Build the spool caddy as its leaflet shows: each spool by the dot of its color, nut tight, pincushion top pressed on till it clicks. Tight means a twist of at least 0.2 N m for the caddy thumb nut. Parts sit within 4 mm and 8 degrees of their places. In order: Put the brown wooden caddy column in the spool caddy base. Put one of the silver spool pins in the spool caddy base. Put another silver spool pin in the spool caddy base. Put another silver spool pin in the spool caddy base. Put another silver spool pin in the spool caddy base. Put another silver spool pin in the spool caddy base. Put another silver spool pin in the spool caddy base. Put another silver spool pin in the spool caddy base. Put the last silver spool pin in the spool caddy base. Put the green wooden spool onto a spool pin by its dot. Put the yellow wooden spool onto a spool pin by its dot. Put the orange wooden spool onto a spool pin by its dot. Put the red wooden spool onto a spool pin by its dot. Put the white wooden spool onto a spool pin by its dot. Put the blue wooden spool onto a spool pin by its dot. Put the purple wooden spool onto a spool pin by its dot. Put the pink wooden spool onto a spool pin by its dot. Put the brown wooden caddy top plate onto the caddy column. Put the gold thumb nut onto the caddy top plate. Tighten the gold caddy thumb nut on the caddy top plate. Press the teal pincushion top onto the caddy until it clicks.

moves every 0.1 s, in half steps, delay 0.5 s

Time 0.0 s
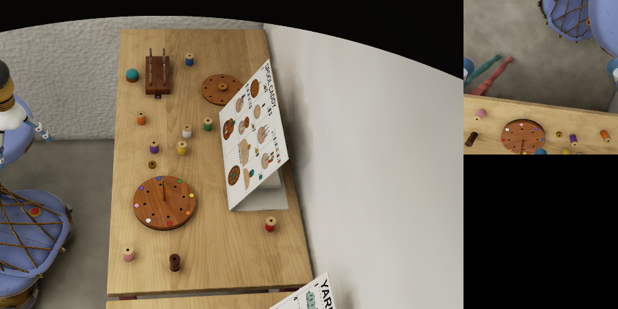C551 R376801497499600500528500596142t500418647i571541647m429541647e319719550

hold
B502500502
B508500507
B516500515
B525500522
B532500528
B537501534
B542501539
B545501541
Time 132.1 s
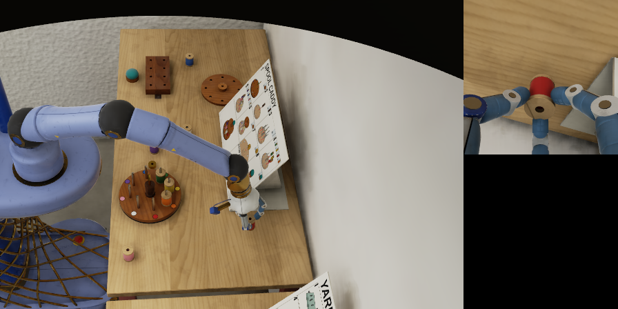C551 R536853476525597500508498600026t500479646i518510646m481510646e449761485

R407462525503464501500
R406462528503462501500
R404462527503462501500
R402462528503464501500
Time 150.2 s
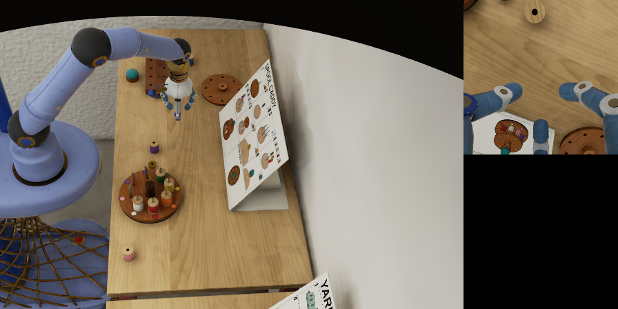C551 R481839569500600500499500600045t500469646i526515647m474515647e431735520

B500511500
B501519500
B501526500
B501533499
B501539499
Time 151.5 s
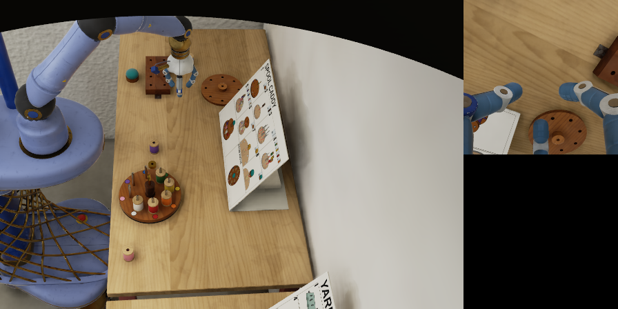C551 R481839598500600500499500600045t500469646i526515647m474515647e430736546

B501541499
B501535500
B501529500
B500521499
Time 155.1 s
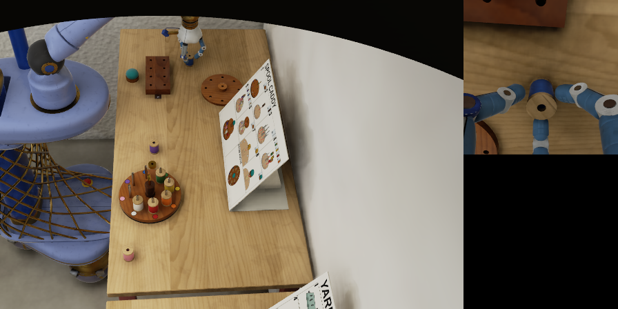C551 R486865664500600500537500593036t500473646i522513647m478513647e442757613

R499486494t500510495i488493493m512493493
R498474483t500512495i485492492m515492492
R492466457500506500500m514492493
R487468430501510502500
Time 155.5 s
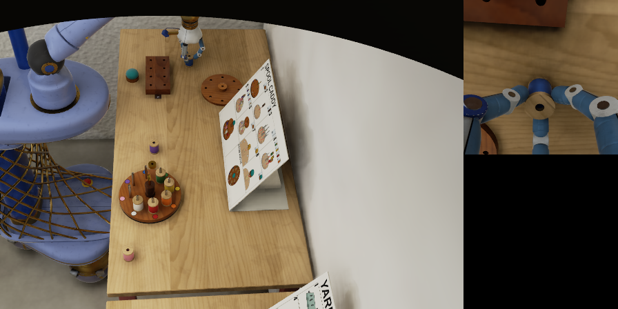C551 R486865664500600500537500593028t500477647i518511648m481511647e442757613

R483468410501514502500
R482470399498516501500
R482470395498518501500
R481472393498520501500
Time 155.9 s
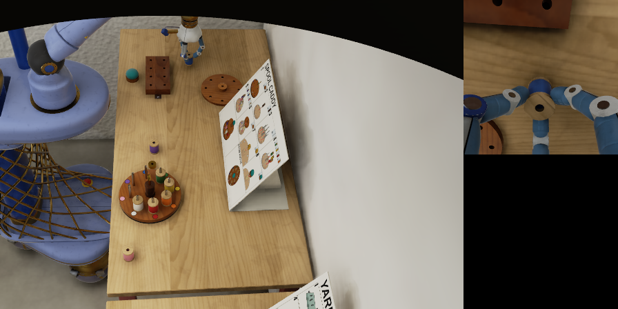C551 R486862662501600500537500593026t500478646i517510646m482510646e441754612

R481474393499520503500
R481474393499522503500
R481474393498524501500
R481474393498524501500
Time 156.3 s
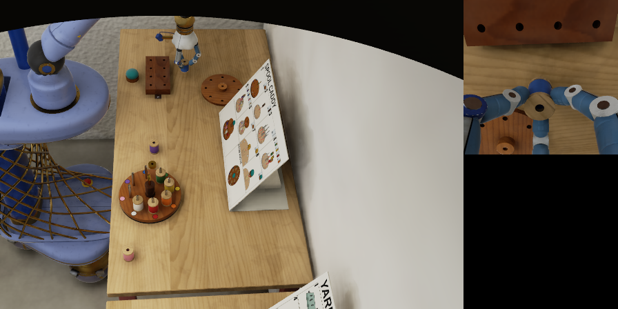C551 R483856645501600500545499589026t500478646i517510646m482510646e436743601

R481474393499524503500
R482474390499524503500
R481476393498524501500
R481474393498524501500
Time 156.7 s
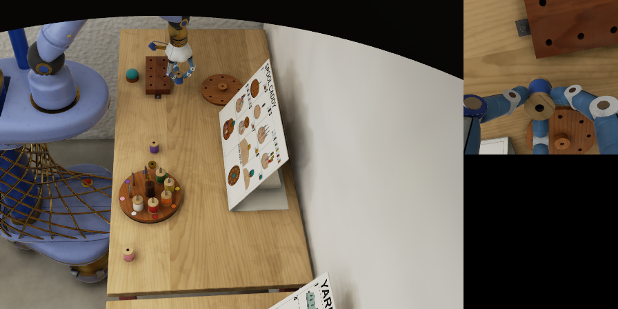C551 R478850620501600501560499580026t500478646i517510646m482510646e427734590

R482474395498524501500
R481474393498524501500
R480476391500524500500
R481476393500524500500
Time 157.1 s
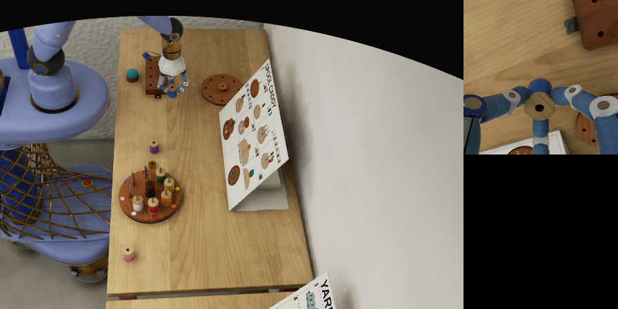C551 R473844597500600500573500568026t500478646i517510646m482510646e417728581

R480474391498524501500
R481474393498522501500
R480474396498520501500
R481476393498520501500
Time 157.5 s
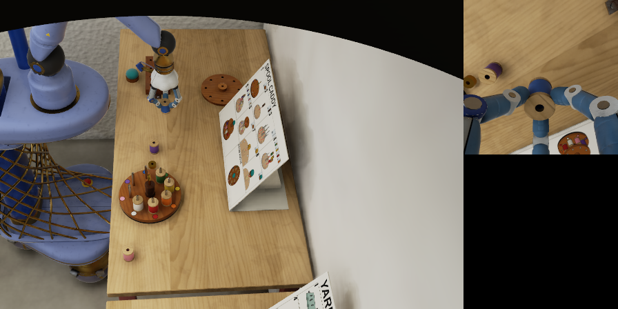C551 R469839575500600500584500554026t500478646i517510646m482510646e408724576

R481478393498518501500
R481480397498516501500
R484484407498514501500
R486490424498510501500
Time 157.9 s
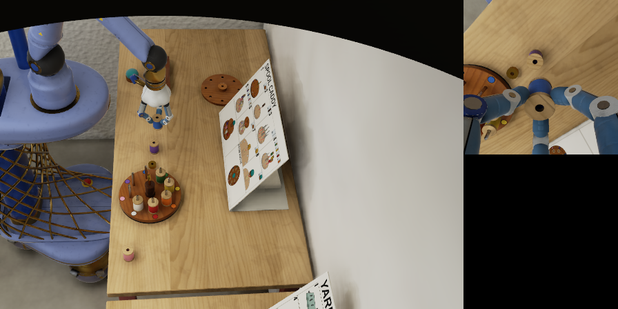C551 R465834555500600501591499541026t500478646i517510646m482510646e402723572

R491502448498506501500
R493510470
R498510487
hold
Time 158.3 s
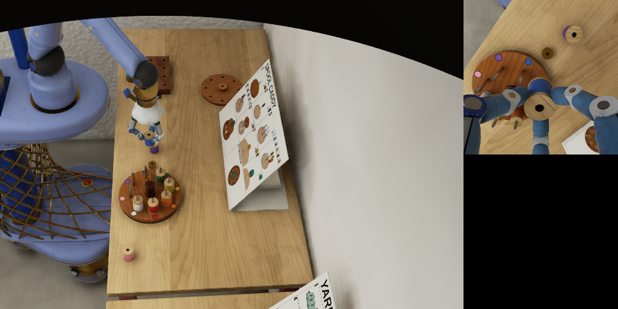C551 R460829530500600501596500527026t500478646i517510646m482510646e402723567

hold
hold
hold
R500486500
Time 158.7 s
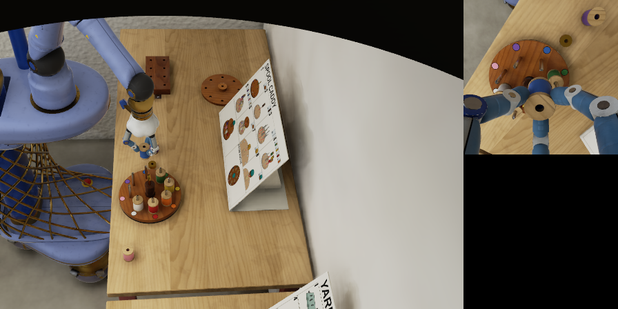C551 R458830520500600500597500523026t500478646i517510646m482510646e403725563

R499474503
R498482510
R498500514500498500500
R498514510
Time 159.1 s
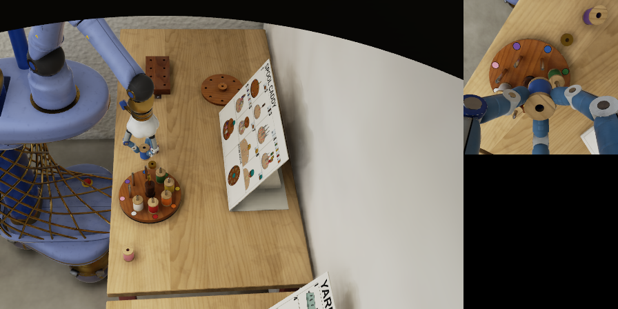C551 R458830520500600500597500524026t500478646i517510646m482510646e404725562

R498520505
hold
R500504500
hold
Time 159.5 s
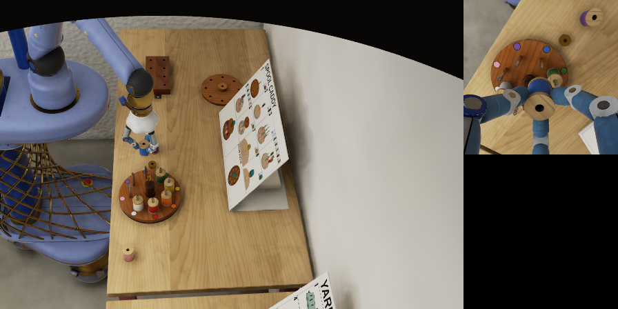C551 R458827521500600500597500524026t500478646i517510646m482510646e402724564

hold
R502516499501500502500
R501532497
R501544497
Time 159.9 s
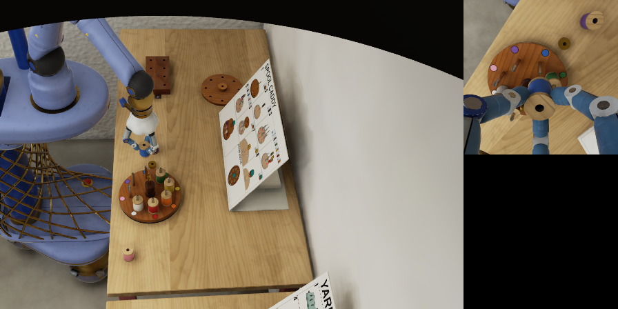C551 R458830522500600500597500524026t500478646i517510646m482510646e403724564

R500548500
R500544500
R500534500e511510481
R500524500
R498520501
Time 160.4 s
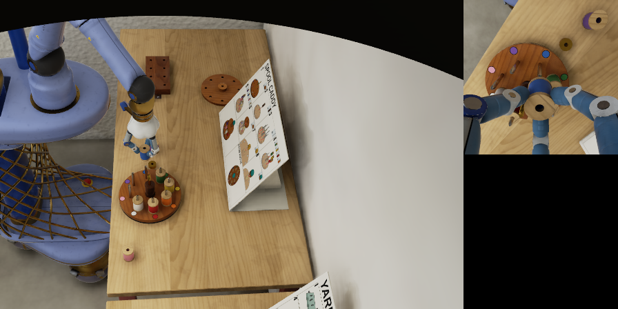C551 R458833522499600500597501524026t500478646i517510646m482510646e405725562

R500522500
R498528501
R500538500
R500544500
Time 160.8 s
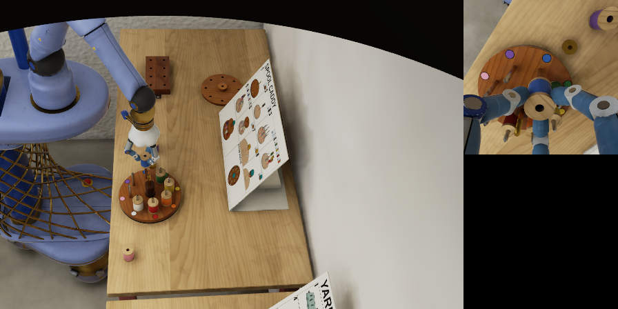C551 R458843522499600501597501524026t500478646i517510646m482510646e408728558

R500546500
R500540500
R498530501
R498522501
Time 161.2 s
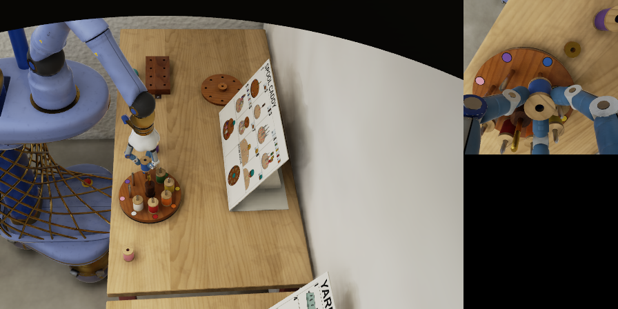C551 R458849522499600501597501524026t500478646i517510646m482510646e410729556

hold
hold
Ri485493493m513492494
R500500500
